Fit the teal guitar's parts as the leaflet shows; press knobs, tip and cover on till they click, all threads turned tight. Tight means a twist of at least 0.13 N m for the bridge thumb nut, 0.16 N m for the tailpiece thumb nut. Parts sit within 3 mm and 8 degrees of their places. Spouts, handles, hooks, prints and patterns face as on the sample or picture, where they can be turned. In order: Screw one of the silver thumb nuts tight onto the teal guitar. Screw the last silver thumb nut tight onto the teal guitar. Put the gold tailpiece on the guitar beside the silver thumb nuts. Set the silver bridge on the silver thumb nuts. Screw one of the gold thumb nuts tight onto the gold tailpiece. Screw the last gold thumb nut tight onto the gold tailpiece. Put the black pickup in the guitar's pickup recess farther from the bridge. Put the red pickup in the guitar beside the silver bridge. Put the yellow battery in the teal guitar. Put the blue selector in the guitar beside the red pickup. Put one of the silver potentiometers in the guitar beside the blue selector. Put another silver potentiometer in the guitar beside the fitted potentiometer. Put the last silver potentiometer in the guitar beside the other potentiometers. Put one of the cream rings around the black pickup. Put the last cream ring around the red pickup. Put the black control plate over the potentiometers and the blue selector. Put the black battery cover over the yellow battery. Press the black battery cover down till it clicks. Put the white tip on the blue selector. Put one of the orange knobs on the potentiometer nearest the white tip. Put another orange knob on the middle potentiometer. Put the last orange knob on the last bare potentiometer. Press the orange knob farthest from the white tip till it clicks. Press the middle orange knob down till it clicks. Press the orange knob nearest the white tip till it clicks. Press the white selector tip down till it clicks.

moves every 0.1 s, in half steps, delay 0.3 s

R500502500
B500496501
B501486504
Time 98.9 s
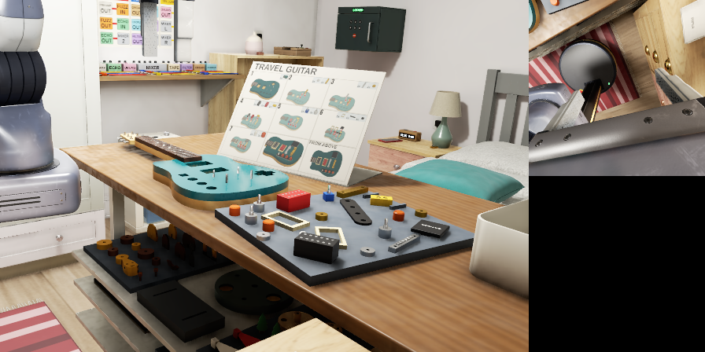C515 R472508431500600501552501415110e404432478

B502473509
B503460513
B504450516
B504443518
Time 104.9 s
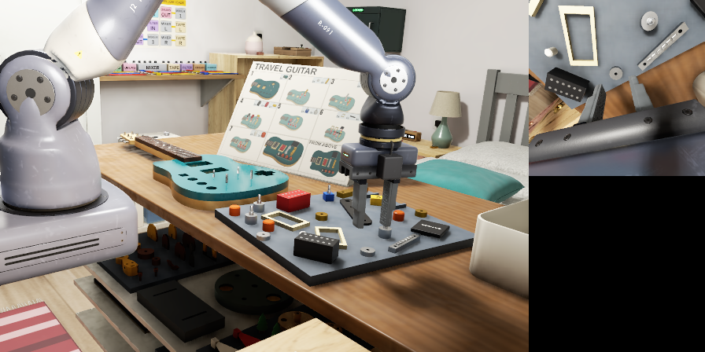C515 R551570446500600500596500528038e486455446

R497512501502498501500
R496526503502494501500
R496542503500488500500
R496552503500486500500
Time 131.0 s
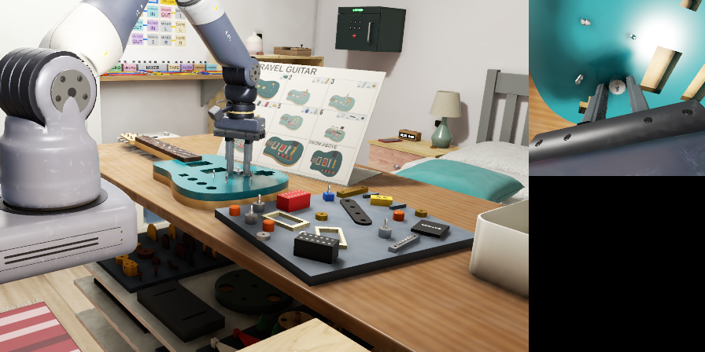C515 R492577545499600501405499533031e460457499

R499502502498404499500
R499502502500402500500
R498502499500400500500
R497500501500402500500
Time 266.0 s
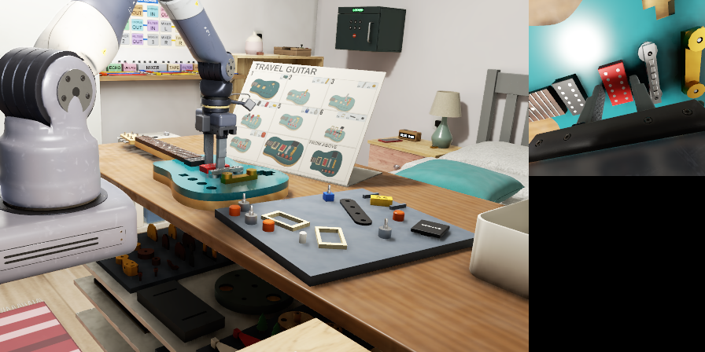C515 R478574550499600500560501420040e452455501

R593488462505524489500
R599496461505526489500
R601500460504526488500
R601502460505526487500
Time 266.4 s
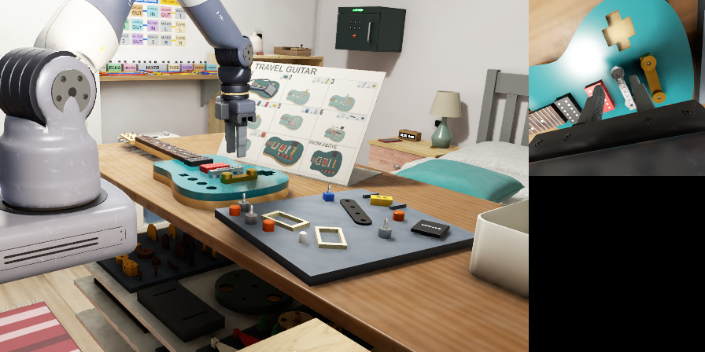C515 R493566544505600503549500413040e454451494

R599502461505526487500
R599502461503528486500
R599502461502528487500
R599502461502526487500
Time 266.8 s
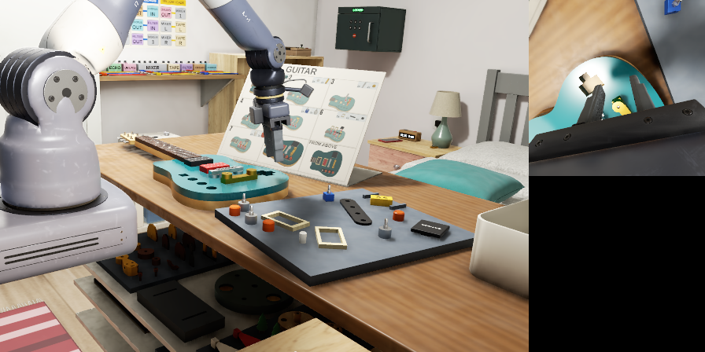C515 R516566535514599505530501405040e463452488

R601500460500526487500
R596500462500526487500
R596502462500526487500
R597506460498526486500
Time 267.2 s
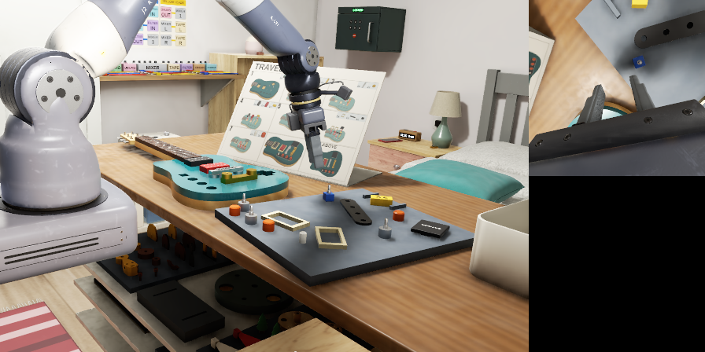C515 R539566526524597503510501400040e472455485

R593516462498526486500
R583528466497522487500
R559534476498516490500
R528532490
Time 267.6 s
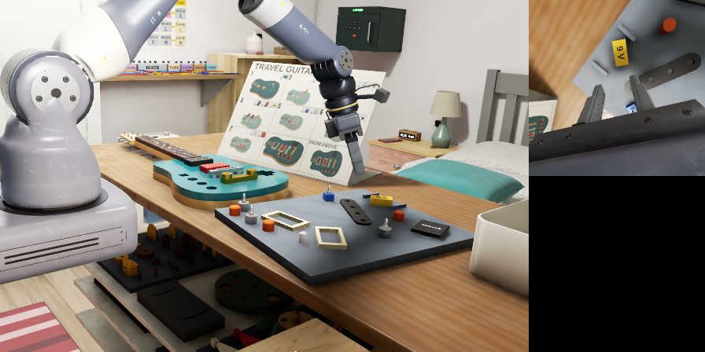C515 R561567517533594497490500401040e481462483

R506522496499502497500
R498510499
hold
hold
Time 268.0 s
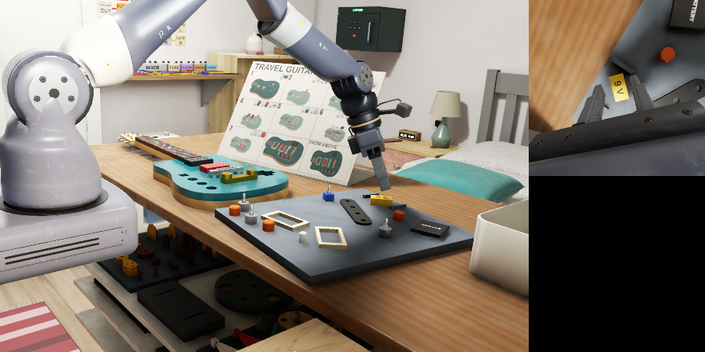C515 R572574513537592493480500402040e489471484

hold
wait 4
R494510504
R491520504
R492524503
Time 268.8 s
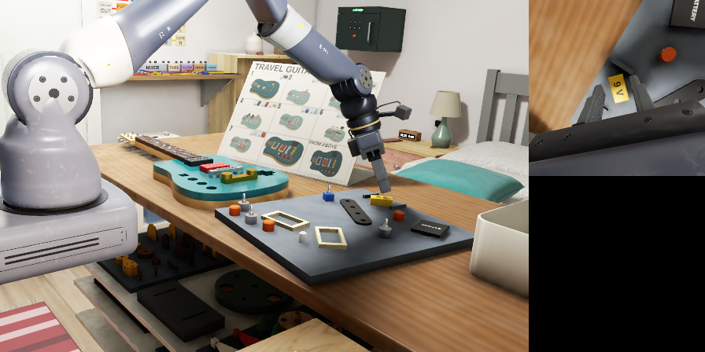C515 R572574513538592492480500402040e489472484

R495522502
R497514501
R497504501
hold
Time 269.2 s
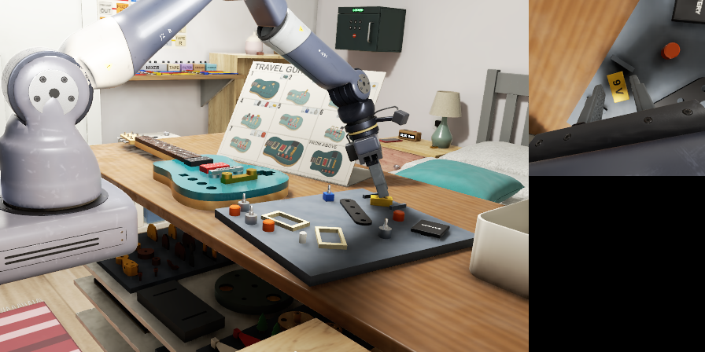C515 R571577514538592492480500402040e490473485

hold
R497502501500500500473
hold
hold
hold
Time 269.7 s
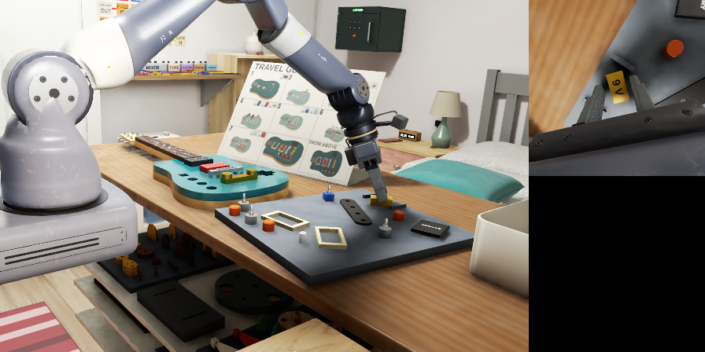C515 R571579514538592492480500402040e490474485

hold
hold
R497492501
R497480501
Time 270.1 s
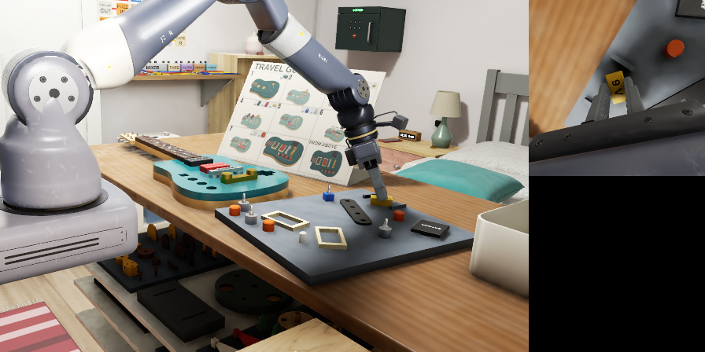C515 R571579514538592492480500402023e490474485

R492460503500492500500
R480438508500482500500
R463436519500464500500
R443450532500442500500
R431472539500430500500
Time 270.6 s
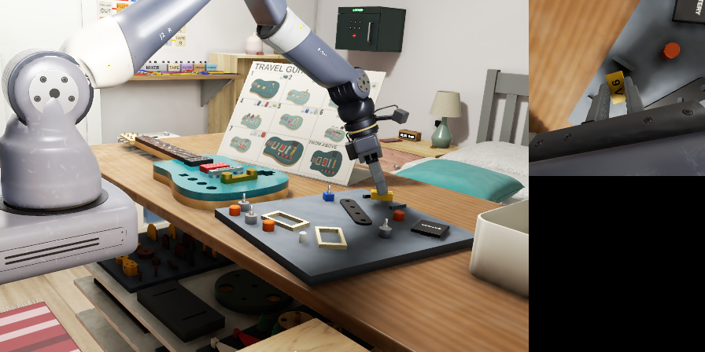C515 R571575514538592493482500402023e489471484

R428488540500426500500
R428498540500424500500
R430500540500424500500
R427502541500424500500
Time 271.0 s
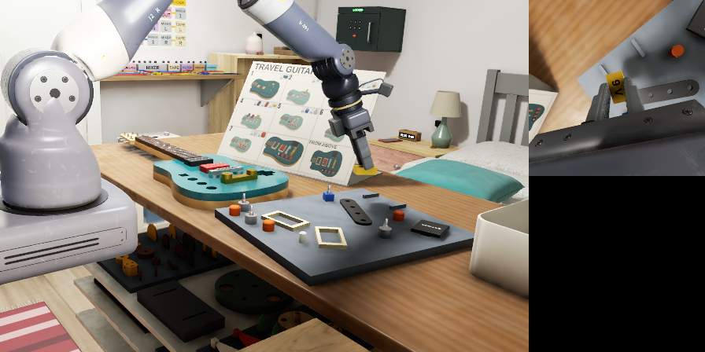C515 R560563520538592509522500402023e480459480

R428502540500424500500
R430500540500424500500
R428502540500422500500
R428502540500424500500
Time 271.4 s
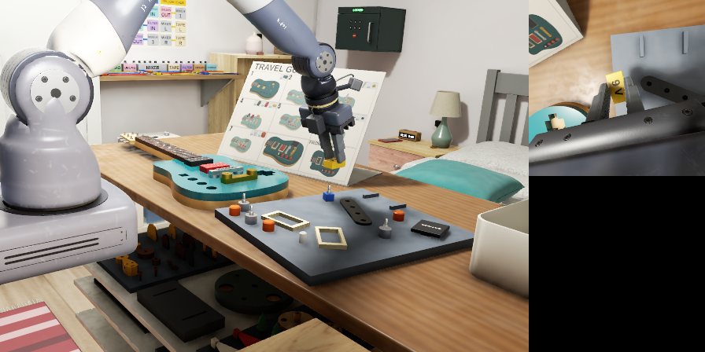C515 R544563528527592528571500430023e474454479

R428502540500422500500
R428502540500422500500
R428504540500424500500
R433506538500428500500
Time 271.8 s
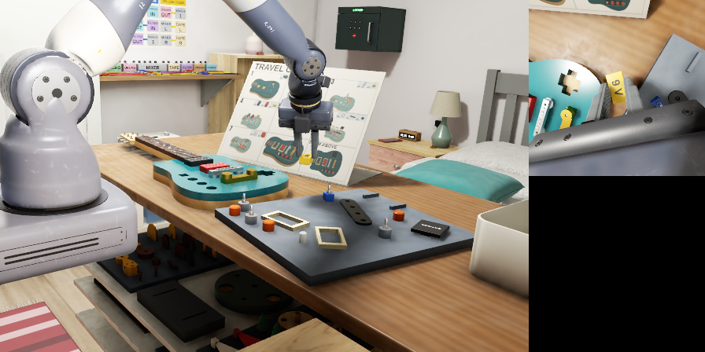C515 R529563537508592539598500480023e472453480

R438512533500434500500
R450518528501446498500
R469522516501468498500
R486520506500486500500
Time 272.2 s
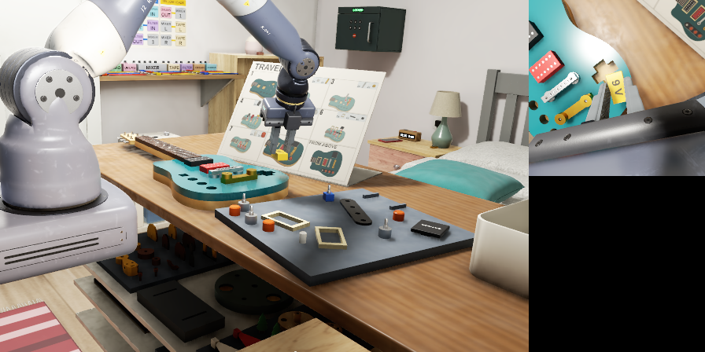C515 R514563545486592537593500536023e472455485

hold
R497502501
hold
hold
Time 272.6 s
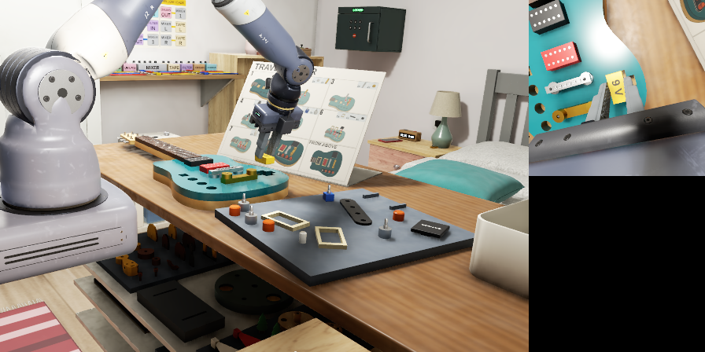C515 R507567549476592532580500560023e473459489

R499512502
R501524503
R501528503
R499524502
R497518501
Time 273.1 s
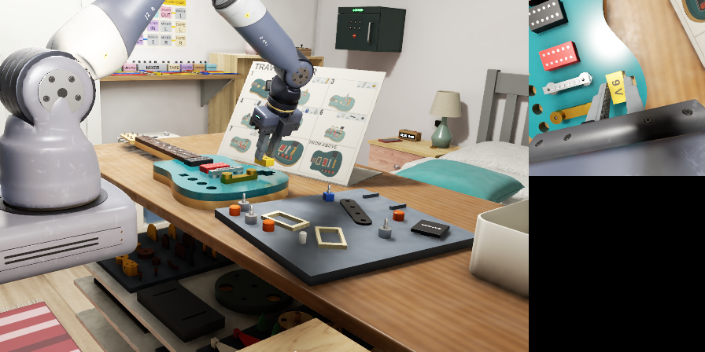C515 R507569549476592532580499560023e473459490

R497512501
R497510501
R497512501
R497514501
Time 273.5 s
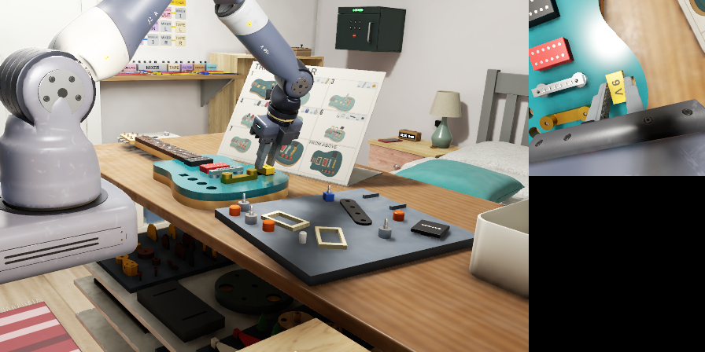C515 R507574549476592532580499560023e475462491

R497516501
R497518501
R497518501
hold
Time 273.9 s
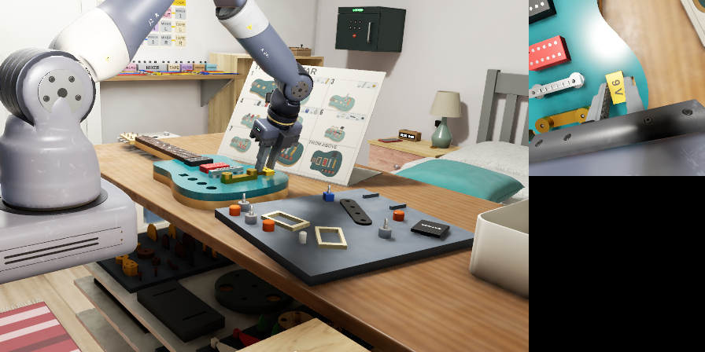C515 R507576550477592532580499560023e476463492

hold
hold
R497504501498500499510
R497504501498500499506
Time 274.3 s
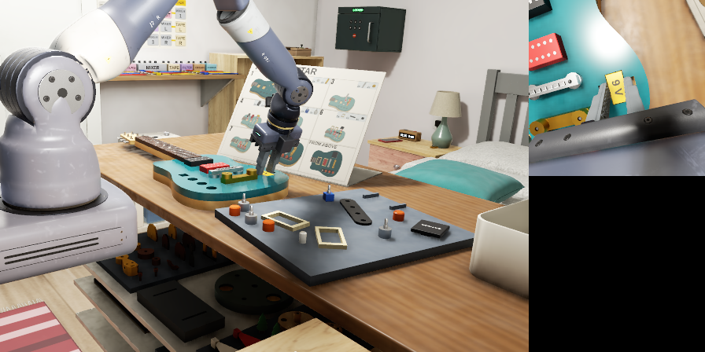C515 R507578550476592532580499560023e476464493

hold
hold
R497498501
R497492501498500499500
R498490499496500495500
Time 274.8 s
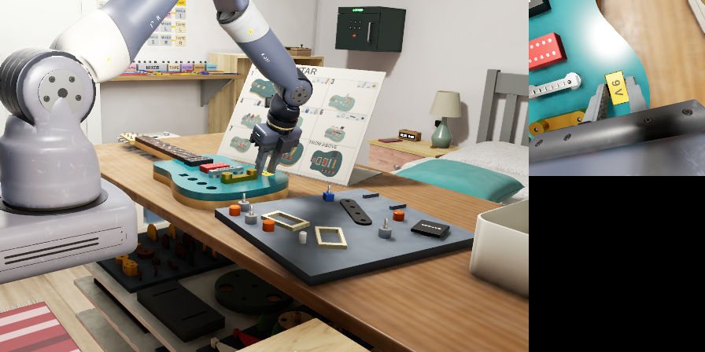C515 R507578550477592531580500560029e476465493

R498494499490500493500
R498500499487500491500
R500502500487500491500
R498502499487500491500
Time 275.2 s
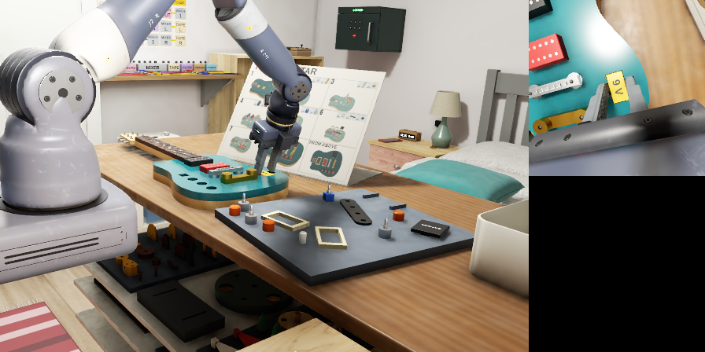C515 R507576549479593529580499560029e475463493

R498500499487500491500
R500500500488500489500
R499500502488500489500
R497500501488500492500
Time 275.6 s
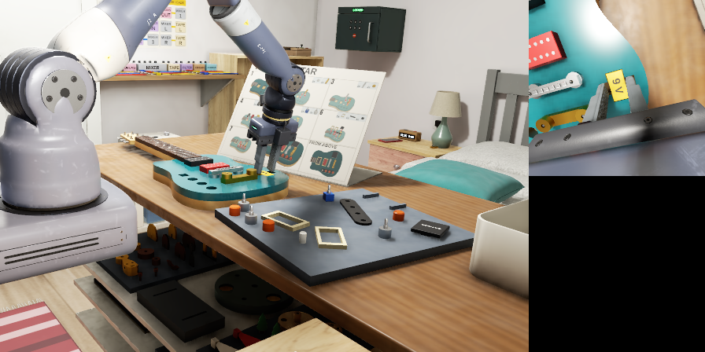C515 R507576549485597519580500560029e473463495

R498500499488500492500
R498502499487500491500
R498502499487500491500
R498500499488500492500
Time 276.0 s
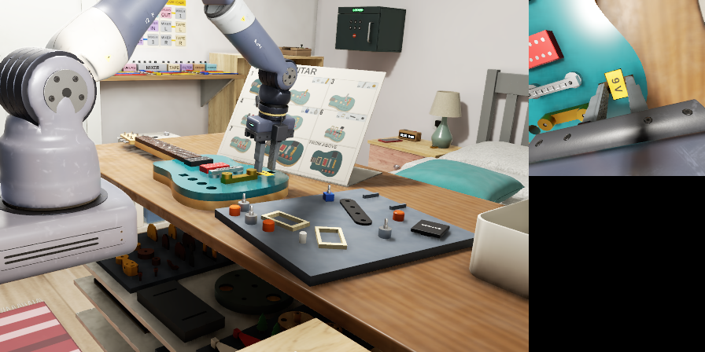C515 R507576549492599511580500561029e470463497

R498500499490500493500
hold
hold
hold
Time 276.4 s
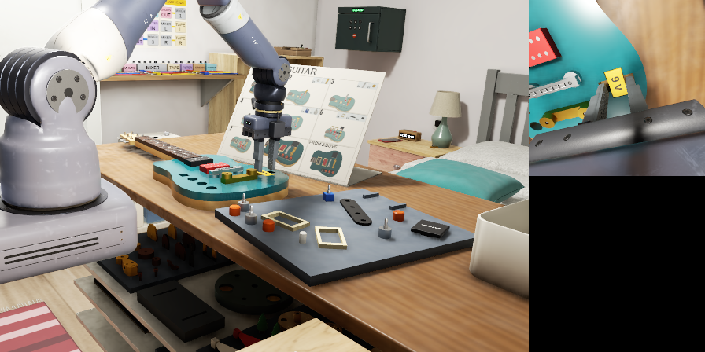C515 R508576549498600502580501561029e468463499

R497500501501500498471
hold
R497502501
hold
hold
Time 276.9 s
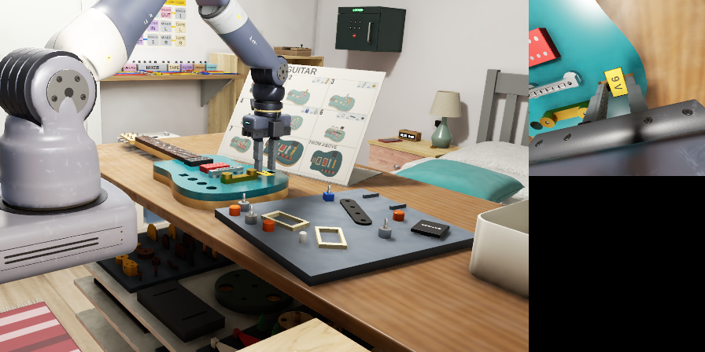C515 R508576549499600500580500561027e467463500

hold
R497504501
R497510501
R497516501
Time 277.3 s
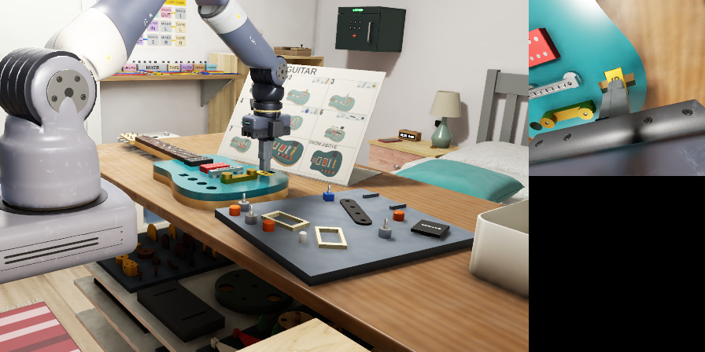C515 R508576549500600501580500561000e467463500

R497520501
R497520501
R497526501
R497534501
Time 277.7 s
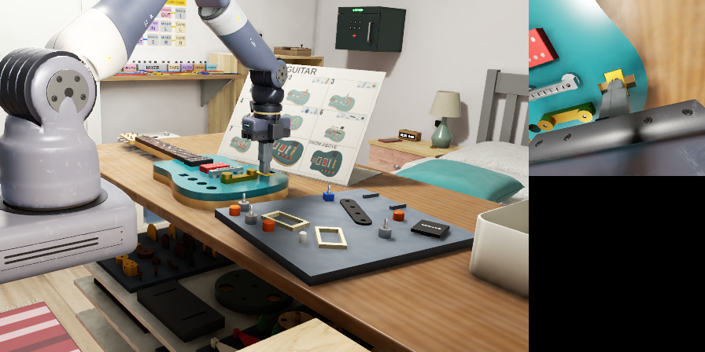C515 R507578549500600501580500561000e468464501

R497540501
R497544501
hold
hold
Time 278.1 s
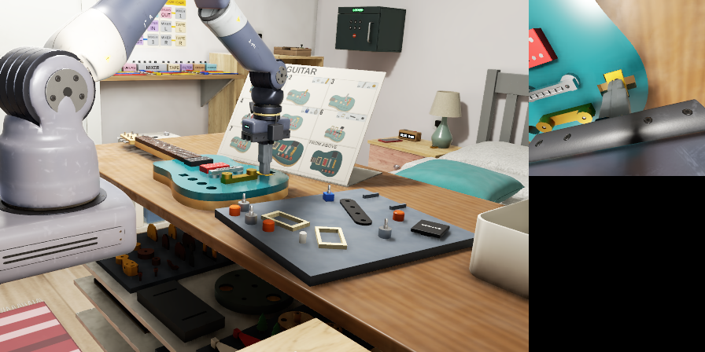C515 R508578549500600501580499561000e468465501

R497536501
R497528501
R497512501
R497494501
R497486501500500500500
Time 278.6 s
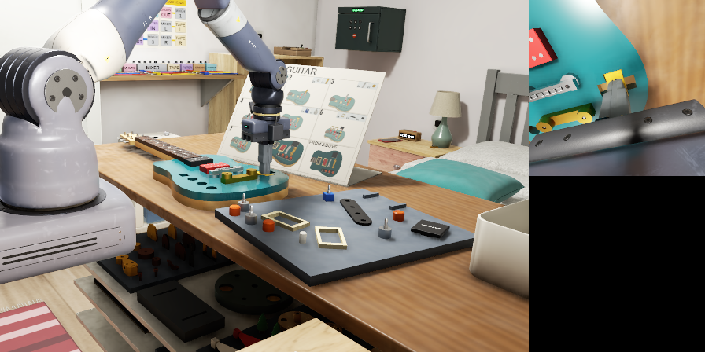C515 R508578549500600501580500561000e468465501

R498482499
R500490500
hold
R497500501
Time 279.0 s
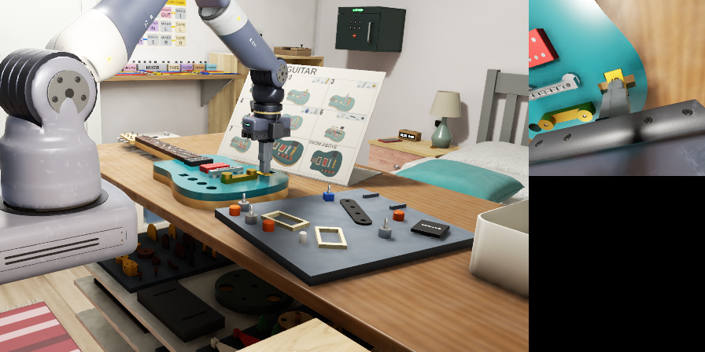C515 R508577549499600500580500561000e467464500

hold
R497500501500500500520
R497492501
R501480498500502500500
R514466487500514500500
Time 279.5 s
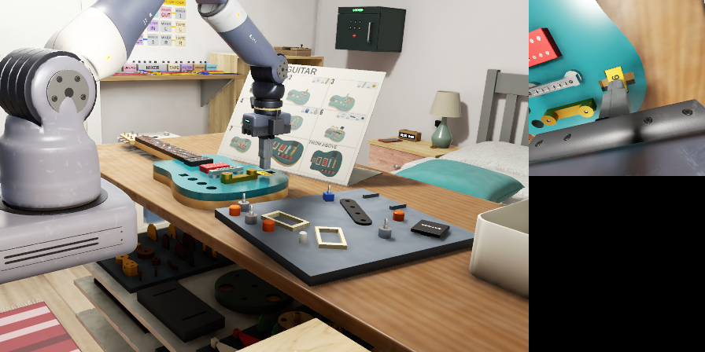C515 R508575549499600500580500561000e467463500

R531462471500530500500
R550472451500546500500
R565484439498558499500
R569494434498564499500
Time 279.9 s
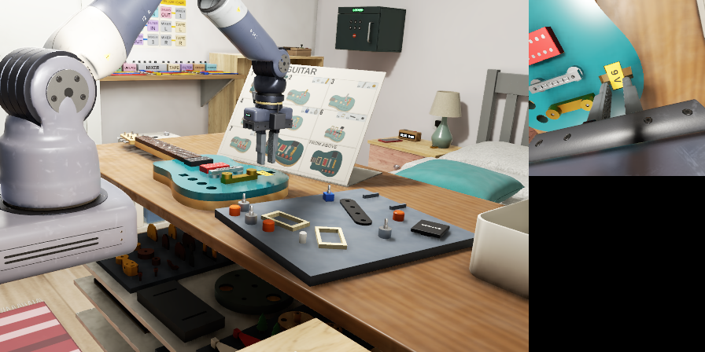C515 R509570548499600500582500557020e467461497

R570500433500566500500
R571504431500566500500
R569508436498562499500
R560516443498556499500
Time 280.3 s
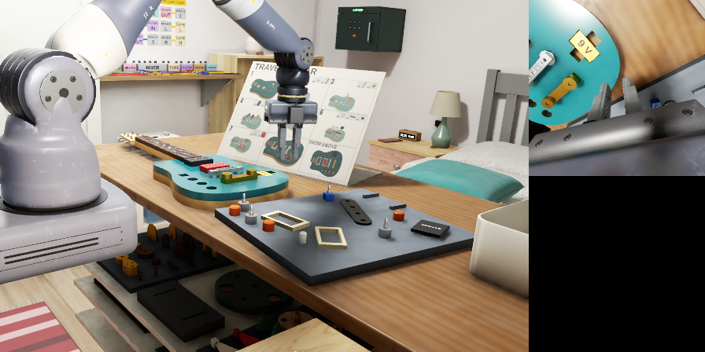C515 R522566535499600500598501519020e472459490

R550522451500546500500
R529526470501528498500
R513522488499512497500
R502514496498504499500
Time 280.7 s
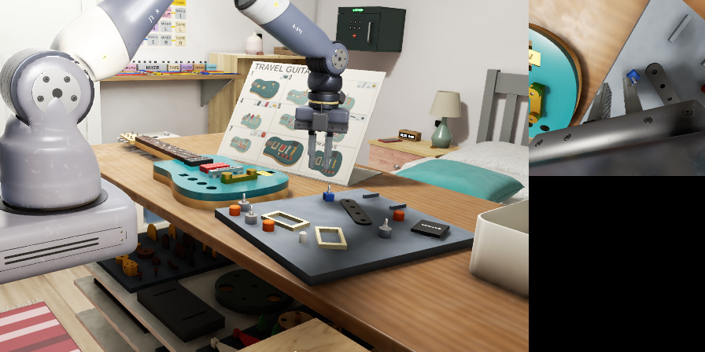C515 R538567521499600500596501472020e480461484

R498506499
hold
hold
R495510502
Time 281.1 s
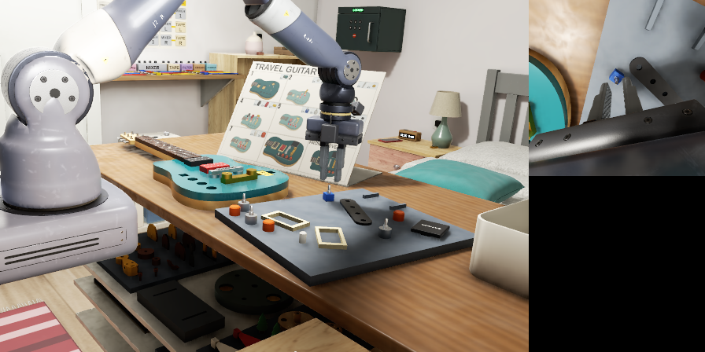C515 R543572517499600500591501459020e484464482

R493520501
R496524500
R497522501
R497516501
hold
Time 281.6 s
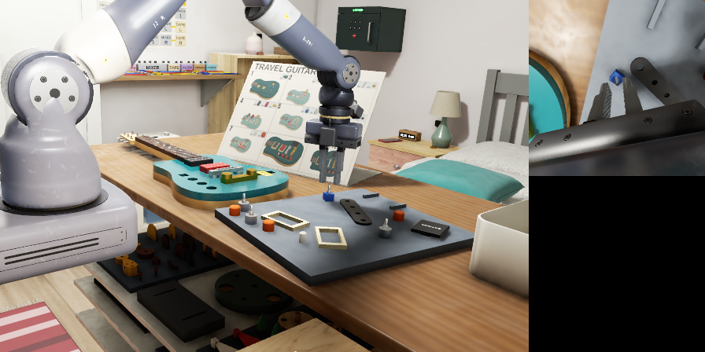C515 R542574517499600500591501459020e484465483

hold
hold
R498500499500500500480
hold
